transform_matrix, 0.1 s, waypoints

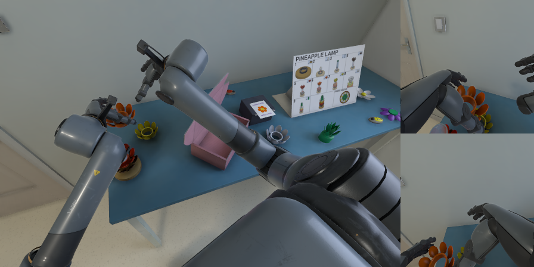R 603 -175 308, 39 57 -72, 82 -57 0, 96, tips 17 -20 118, 30 114 119, 6 114 120, -19 114 117. L 608 -77 230, 30 -62 -73, -94 -33 -10, 96, tips 20 6 124, 30 -112 120, 6 -107 122, -19 -113 118. Base. Head -35 50. Camera 114 -44 641, 52 -37 -77, -57 -82 0
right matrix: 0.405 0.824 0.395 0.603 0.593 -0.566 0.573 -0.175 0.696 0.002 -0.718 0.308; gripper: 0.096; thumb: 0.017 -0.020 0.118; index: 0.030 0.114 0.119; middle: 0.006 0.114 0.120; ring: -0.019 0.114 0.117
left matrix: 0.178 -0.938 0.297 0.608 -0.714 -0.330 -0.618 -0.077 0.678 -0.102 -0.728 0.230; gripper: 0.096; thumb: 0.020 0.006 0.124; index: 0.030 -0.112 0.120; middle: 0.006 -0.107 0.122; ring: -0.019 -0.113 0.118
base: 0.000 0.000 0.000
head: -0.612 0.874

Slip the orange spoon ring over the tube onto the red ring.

right matrix: 0.405 0.825 0.395 0.602 0.593 -0.566 0.573 -0.175 0.696 0.003 -0.718 0.309; thumb: 0.017 -0.021 0.117; middle: 0.006 0.115 0.120
left matrix: 0.173 -0.939 0.296 0.609 -0.715 -0.326 -0.618 -0.065 0.677 -0.105 -0.729 0.228; gripper: 0.085; thumb: 0.019 -0.001 0.125; index: 0.030 -0.112 0.119; middle: 0.006 -0.101 0.123; ring: -0.019 -0.113 0.117
head: -0.609 0.874
